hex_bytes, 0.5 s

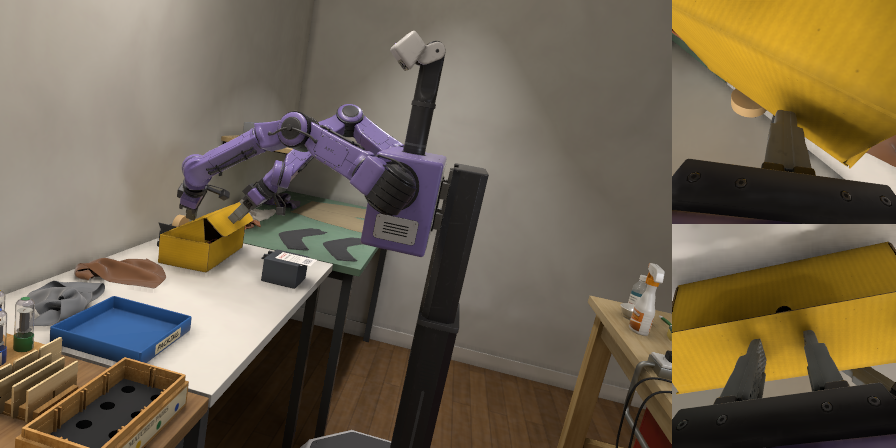R -260 405 1689, -61 79 10, -16 0 -99, 43. L -387 406 1618, -16 78 61, -14 59 -80, 0. Base. Camera 554, 4 22 98, 99 -17 0

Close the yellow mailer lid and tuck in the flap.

79E8038138008008008AA79F807828800800800F81800800800
